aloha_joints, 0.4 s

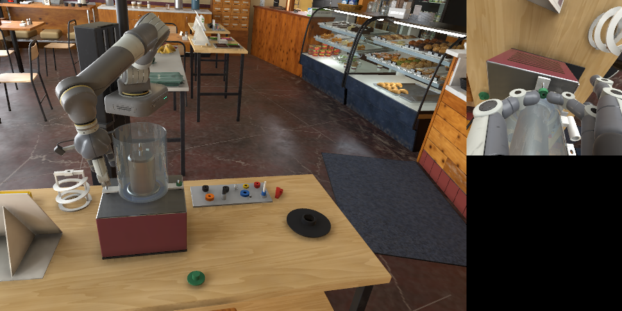R joints 44 54 -53 80 23 90 104, 252 -591 210, 12 11 -99, -59 81 2, 11, tips 0 -20 158, 30 95 176, 0 14 160, -30 94 176. Torso joints 773. Base. Camera 800 -1384 787, -16 87 -47, 97 21 6
[0.771, 0.941, -0.921, 1.401, 0.403, 1.565, 1.810, 0.07, 0.000, -0.020, 0.158, 0.030, 0.095, 0.176, 0.000, 0.014, 0.160, -0.030, 0.094, 0.176, 0.773, 0.000, 0.000, 0.000]

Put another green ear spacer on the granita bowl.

[0.777, 0.966, -0.910, 1.409, 0.435, 1.535, 1.807, 0.00, 0.000, -0.015, 0.156, 0.030, 0.095, 0.176, 0.000, 0.007, 0.157, -0.030, 0.095, 0.176, 0.773, 0.000, 0.000, 0.000]
